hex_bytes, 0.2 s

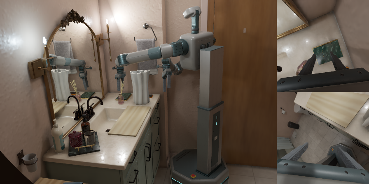R 202 773 2155, -6 84 -54, -21 52 83, 128. L -229 849 2456, -7 100 6, 48 -2 88, 61. Base. Camera 958, -2 34 94, 100 6 0

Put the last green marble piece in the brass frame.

8008008008008008000007E86EF6057CC8C983A63C800800800
